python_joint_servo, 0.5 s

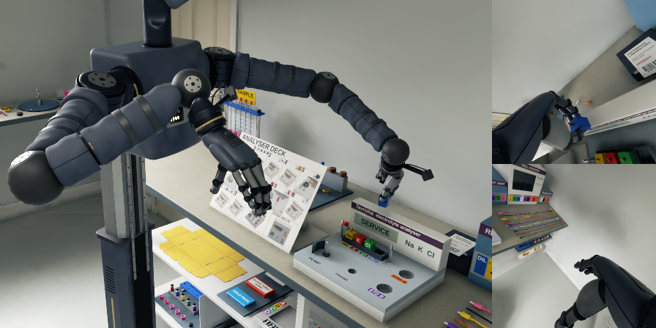R joints 68 61 -46 126 64 -95 53, 486 -256 459, 0 0 -100, 100 0 0, 96, tips 15 -12 123, 21 106 124, 4 106 125, -13 107 122, -28 104 102. L joints 79 40 -102 64 63 -99 113, 558 430 211, -28 1 -96, 2 -100 -2, 17, tips 15 -30 124, 24 -62 125, 6 -62 125, -10 -42 56, -22 -42 51. Torso joints 918. Base. Camera 974 -985 894, -50 77 -39, 83 56 3
right.servo_j([1.193, 1.073, -0.810, 2.200, 1.115, -1.662, 0.928])
right.gripper.move(0.096)
right.move_thumb(0.015, -0.012, 0.123)
right.move_index(0.021, 0.106, 0.124)
right.move_middle(0.004, 0.106, 0.125)
right.move_ring(-0.013, 0.107, 0.122)
right.move_little(-0.028, 0.104, 0.102)
left.servo_j([1.376, 0.702, -1.788, 1.109, 1.106, -1.731, 1.971])
left.gripper.move(0.017)
left.move_thumb(0.015, -0.030, 0.124)
left.move_index(0.024, -0.062, 0.125)
left.move_middle(0.006, -0.062, 0.125)
left.move_ring(-0.010, -0.042, 0.056)
left.move_little(-0.022, -0.042, 0.051)
torso.move(0.918)
base.move(0.000, 0.000, 0.000)

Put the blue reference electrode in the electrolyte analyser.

right.servo_j([1.194, 1.070, -0.811, 2.200, 1.114, -1.665, 0.929])
left.servo_j([1.284, 0.535, -1.803, 1.029, 1.005, -1.605, 1.909])
left.gripper.move(0.002)
left.move_thumb(0.017, -0.051, 0.118)
left.move_index(0.022, -0.051, 0.121)
left.move_middle(0.006, -0.052, 0.121)
left.move_ring(-0.011, -0.042, 0.056)
left.move_little(-0.021, -0.041, 0.051)
base.move(0.000, 0.000, -0.001)
